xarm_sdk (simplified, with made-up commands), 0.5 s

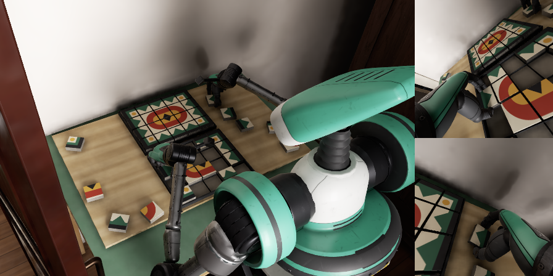R 713 -137 29, 3 -1 -100, 95 -30 3, 57, tips 16 11 124, 24 83 126, 6 83 125, -10 41 66, -21 39 60. L 486 177 35, 3 -1 -100, -100 -1 -3, 45, tips 15 -16 124, 23 -76 125, 6 -76 125, -10 -43 56, -22 -42 51. Base. Camera -258 570 1070, 56 -40 -72, -52 -85 7
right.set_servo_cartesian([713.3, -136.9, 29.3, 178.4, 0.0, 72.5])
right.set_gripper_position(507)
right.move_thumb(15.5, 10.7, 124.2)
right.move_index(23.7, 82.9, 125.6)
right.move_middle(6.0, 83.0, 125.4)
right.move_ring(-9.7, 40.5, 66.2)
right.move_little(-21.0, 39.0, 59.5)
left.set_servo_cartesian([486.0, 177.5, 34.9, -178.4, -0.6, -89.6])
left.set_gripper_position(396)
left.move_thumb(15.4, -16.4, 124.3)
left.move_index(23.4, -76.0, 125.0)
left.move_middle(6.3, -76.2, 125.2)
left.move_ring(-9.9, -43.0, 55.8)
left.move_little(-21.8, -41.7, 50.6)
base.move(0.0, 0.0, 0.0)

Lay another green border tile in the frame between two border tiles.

right.set_servo_cartesian([713.2, -136.9, 29.1, 178.4, 0.0, 72.5])
right.set_gripper_position(413)
right.move_thumb(14.5, 15.7, 124.2)
right.move_index(23.7, 78.0, 125.6)
right.move_middle(6.0, 78.0, 125.4)
right.move_ring(-9.7, 40.7, 66.0)
right.move_little(-21.3, 39.5, 59.2)
left.set_servo_cartesian([485.9, 177.5, 35.3, -178.4, -0.6, -89.6])
left.set_gripper_position(399)
left.move_thumb(15.4, -15.2, 124.3)
left.move_index(23.5, -77.1, 125.1)
left.move_middle(6.3, -77.3, 125.3)
left.move_ring(-10.0, -43.2, 55.7)
left.move_little(-21.4, -41.7, 50.5)
base.move(0.2, 0.0, 0.0)
